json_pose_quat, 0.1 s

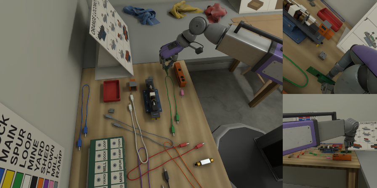R 602 -400 44, 0 0 -100, 100 2 0, 0, tips 16 40 121, 16 59 122, 7 32 73, -8 28 65, -17 31 56. Base. Camera 804 128 625, -8 -55 -83, -99 14 0
{"arm": {"position": [0.602, -0.400, 0.044], "rotation": [0.002, -0.701, -0.713, -0.001], "gripper": 0.000, "thumb": [0.016, 0.040, 0.121], "index": [0.016, 0.059, 0.122], "middle": [0.007, 0.032, 0.073], "ring": [-0.008, 0.028, 0.065], "little": [-0.017, 0.031, 0.056]}, "base": [0.000, 0.000, 0.000]}

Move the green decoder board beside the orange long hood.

{"arm": {"position": [0.605, -0.426, 0.036], "rotation": [0.003, -0.738, -0.675, -0.001], "thumb": [0.016, 0.052, 0.116], "index": [0.018, 0.049, 0.119], "middle": [0.007, 0.032, 0.070], "ring": [-0.008, 0.029, 0.063], "little": [-0.017, 0.031, 0.057]}}
